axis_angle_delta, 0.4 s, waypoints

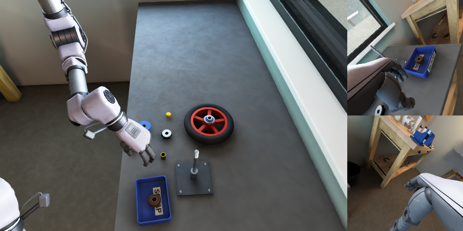R 619 68 81, 0 0 -100, 100 0 0, 96, tips 15 -12 123, 26 105 124, 5 106 125, -16 106 122, -40 102 103. L 401 355 73, 0 0 -100, -74 -68 0, 49, tips 15 -15 124, 23 -79 125, 5 -79 125, -11 -40 66, -27 -38 60. Base. Camera 789 349 735, -60 20 -77, 34 94 -1

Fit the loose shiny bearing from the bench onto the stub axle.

right position: 0.0 0.0 0.0; rotation: -0.31 -0.92 -0.22 0.1
left position: -8.3 -0.4 -1.7; rotation: 0.15 0.10 0.98 2.6; gripper: 4.9; thumb: 0.0 0.0 0.0; index: 0.0 0.0 0.0; middle: 0.0 0.1 0.0; ring: 0.0 0.0 -0.1; little: 0.0 0.0 0.0
base: 0.0 0.0 0.0
